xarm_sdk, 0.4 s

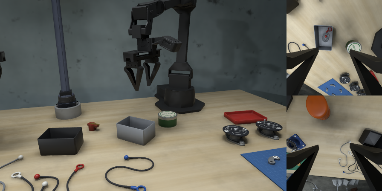R 249 -190 175, 1 -3 -100, -5 100 -3, 66. L 260 245 160, -1 0 -100, -65 76 0, 66. Camera 838 69 299, -92 28 -28, 30 95 -3
right.set_servo_cartesian([248.9, -189.8, 175.4, -178.4, 0.5, -177.0])
right.set_gripper_position(850)
left.set_servo_cartesian([260.3, 245.3, 159.6, 179.9, -0.4, -139.3])
left.set_gripper_position(850)

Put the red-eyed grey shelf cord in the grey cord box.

right.set_servo_cartesian([248.9, -189.6, 175.3, -178.3, 0.5, -176.9])
left.set_servo_cartesian([259.2, 246.5, 162.3, 179.8, -0.4, -139.2])
